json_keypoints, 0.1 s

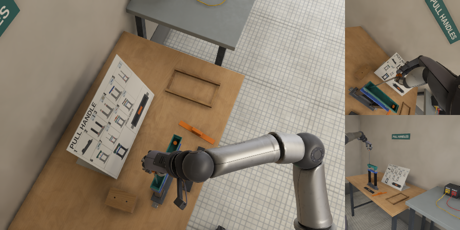R 533 -40 477, 5 5 -100, 96 26 6, 6, tips 12 31 104, 18 49 106, 3 50 105, -8 34 55. Base. Camera 386 81 1349, 22 -30 -93, -78 -62 1
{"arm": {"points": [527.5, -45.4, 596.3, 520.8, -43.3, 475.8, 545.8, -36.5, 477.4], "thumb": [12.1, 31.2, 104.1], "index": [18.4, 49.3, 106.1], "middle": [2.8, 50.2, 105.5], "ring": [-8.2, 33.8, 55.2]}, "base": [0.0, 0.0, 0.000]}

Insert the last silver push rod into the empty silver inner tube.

{"arm": {"points": [526.6, -46.6, 550.4, 522.6, -43.7, 430.0, 541.9, -38.5, 431.2], "thumb": [13.0, 40.7, 101.0], "index": [17.7, 43.4, 104.1], "middle": [3.3, 46.5, 104.5], "ring": [-8.2, 33.8, 55.1]}, "base": [0.1, -0.1, 0.000]}
